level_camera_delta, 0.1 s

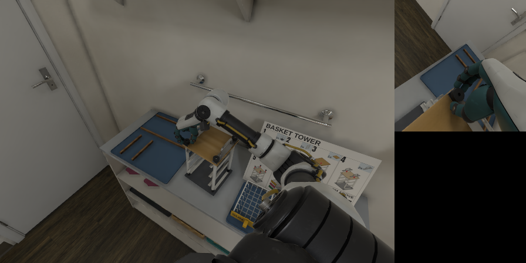R -42 533 515, 1 100 0, -98 1 22, 25, tips 14 27 124, 23 67 125, 6 67 125, -10 41 59, -22 40 54. Base. Head -43 43. Camera 786, 0 68 73, 100 0 0

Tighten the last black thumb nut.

R499499501499450500491t501505500i500496500m501496500r500499507l500499506 B500500500 E501499
